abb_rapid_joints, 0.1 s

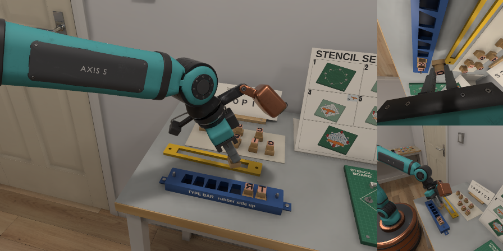R joints -11 -9 119 -10 43 21, 641 86 99, 48 -2 -88, 8 100 2, 21. Camera 369 -419 542, 26 80 -54, 96 -29 2
MoveAbsJ [-10.9,-9.4,118.6,-9.7,43.1,21.2], vmax, fine, tool0;
g_MoveTo 20.7;

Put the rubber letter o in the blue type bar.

MoveAbsJ [-12.0,-8.4,118.6,-24.2,49.5,53.2], vmax, fine, tool0;
g_MoveTo 0.7;
